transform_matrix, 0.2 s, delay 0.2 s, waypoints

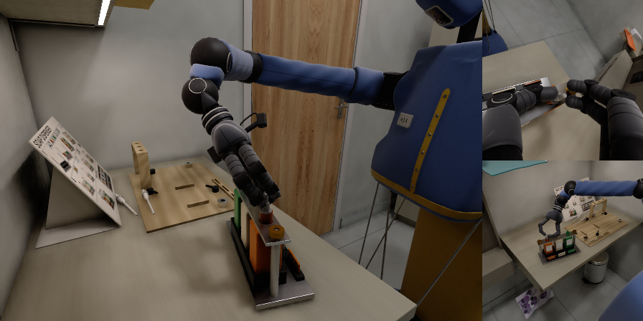R 697 269 182, -44 59 -68, 37 80 46, 12, tips 0 -19 158, 15 16 160, -15 16 160. Base. Camera 826 676 401, -17 -93 -31, -98 18 0
matrix: -0.820 0.372 -0.435 0.697 0.050 0.804 0.592 0.269 0.570 0.464 -0.678 0.182; gripper: 0.012; thumb: 0.000 -0.019 0.158; index: 0.015 0.016 0.160; middle: -0.015 0.016 0.160
base: 0.000 0.000 0.000

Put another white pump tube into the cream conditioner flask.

matrix: -0.814 0.371 -0.447 0.702 0.035 0.800 0.599 0.260 0.580 0.472 -0.664 0.202; gripper: 0.021; thumb: 0.000 -0.023 0.159; index: 0.015 0.020 0.160; middle: -0.015 0.020 0.160
